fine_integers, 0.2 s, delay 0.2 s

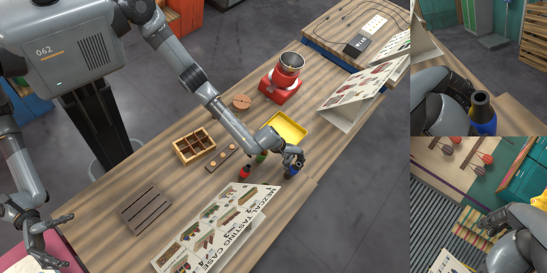R 459 -284 218, 60 79 14, 80 -60 0, 96, tips 17 -13 122, 29 106 123, 6 107 125, -18 107 121. L 703 496 76, 52 -9 -85, -16 -99 0, 31, tips 17 -22 124, 26 -70 125, 6 -70 124, -13 -40 66. Camera 748 -98 979, -35 38 -86, 63 78 8
45929,-28417,21797,-15335,-7672,-17646,9600,1687,-1273,12193,2906,10599,12349,560,10703,12460,-1797,10682,12107,70337,49618,7632,29659,-2391,8532,3149,1663,-2197,12390,2561,-6991,12477,560,-7001,12441,-1310,-4005,6617

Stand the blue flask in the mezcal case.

45936,-28424,21790,-15324,-7682,-17634,9600,1682,-1267,12195,2905,10594,12351,560,10697,12462,-1797,10676,12109,69979,49344,9913,29660,-2397,8539,1491,1951,-4916,11509,2461,-5488,12073,560,-5688,12028,-1315,-4007,6095
